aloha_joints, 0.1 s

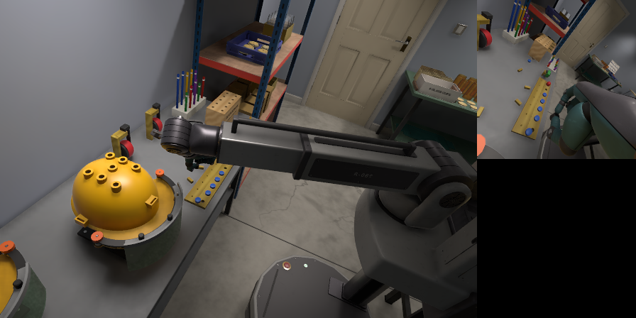R joints -21 89 172 -35 -107 116, 654 111 198, 0 -4 -100, -18 -98 4, 0, tips 18 36 104, 20 58 104, 7 32 70, -8 29 64, -17 31 56. Torso joints 689. Base. Camera 395 671 782, 18 -74 -65, -91 -38 18
[-0.362, 1.547, 0.172, -0.611, -1.876, 2.023, 0.00, 0.018, 0.036, 0.104, 0.020, 0.058, 0.104, 0.007, 0.032, 0.070, -0.008, 0.029, 0.064, -0.017, 0.031, 0.056, 0.689, 0.000, 0.000, 0.000]

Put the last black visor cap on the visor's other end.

[-0.438, 1.562, 0.182, -0.617, -1.885, 2.002, 0.00, 0.019, 0.046, 0.098, 0.021, 0.049, 0.099, 0.007, 0.032, 0.070, -0.008, 0.029, 0.063, -0.017, 0.031, 0.057, 0.689, 0.000, 0.000, 0.000]
